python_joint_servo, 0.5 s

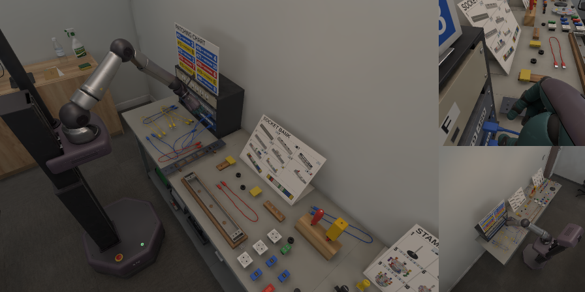R joints -20 59 -8 77 121 -46 -12, 705 22 983, 56 -3 -82, -8 -100 -2, 11, tips 14 28 124, 15 65 125, 6 43 73, -10 41 65, -22 39 59. Torso joints 804. Base. Camera 108 -998 1842, 41 58 -70, 83 -56 2
arm.servo_j([-0.354, 1.029, -0.143, 1.352, 2.105, -0.807, -0.212])
arm.gripper.move(0.011)
arm.move_thumb(0.014, 0.028, 0.124)
arm.move_index(0.015, 0.065, 0.125)
arm.move_middle(0.006, 0.043, 0.073)
arm.move_ring(-0.010, 0.041, 0.065)
arm.move_little(-0.022, 0.039, 0.059)
torso.move(0.804)
base.move(0.000, 0.000, 0.000)

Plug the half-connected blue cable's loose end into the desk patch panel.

arm.servo_j([-0.426, 1.016, -0.170, 1.449, 2.056, -0.775, -0.093])
arm.gripper.move(0.002)
arm.move_thumb(0.015, 0.034, 0.124)
arm.move_index(0.015, 0.058, 0.125)
arm.move_middle(0.006, 0.044, 0.073)
arm.move_ring(-0.010, 0.040, 0.066)
arm.move_little(-0.021, 0.039, 0.059)
